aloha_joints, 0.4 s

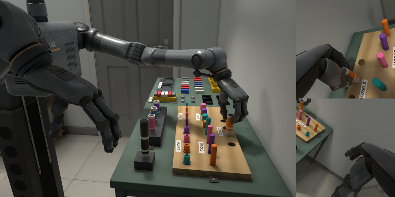R joints -15 56 43 135 69 -95 16, 407 -450 213, 0 0 -100, 100 0 0, 96, tips 17 -13 122, 29 106 123, 6 107 125, -18 107 121. L joints 71 14 -48 50 62 -58 -4, 744 -36 72, 0 0 -100, -71 71 0, 20, tips 17 -28 124, 25 -64 124, 6 -64 125, -13 -40 66. Torso joints 654. Base. Camera 590 -787 412, -17 92 -34, 99 17 -3
[1.232, 0.253, -0.836, 0.872, 1.084, -1.018, -0.078, 0.21, 0.017, -0.028, 0.124, 0.025, -0.064, 0.124, 0.006, -0.064, 0.125, -0.013, -0.040, 0.066, -0.255, 0.974, 0.750, 2.360, 1.206, -1.657, 0.275, 1.00, 0.017, -0.013, 0.122, 0.029, 0.106, 0.123, 0.006, 0.107, 0.125, -0.018, 0.107, 0.121, 0.654, 0.000, 0.000, 0.000]

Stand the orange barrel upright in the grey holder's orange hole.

[1.238, 0.264, -0.829, 0.891, 1.084, -1.036, -0.069, 0.02, 0.018, -0.040, 0.121, 0.025, -0.059, 0.124, 0.006, -0.057, 0.123, -0.013, -0.041, 0.066, -0.255, 0.973, 0.750, 2.360, 1.206, -1.657, 0.275, 1.00, 0.017, -0.013, 0.122, 0.029, 0.106, 0.124, 0.006, 0.107, 0.125, -0.018, 0.107, 0.121, 0.654, 0.000, 0.000, 0.000]
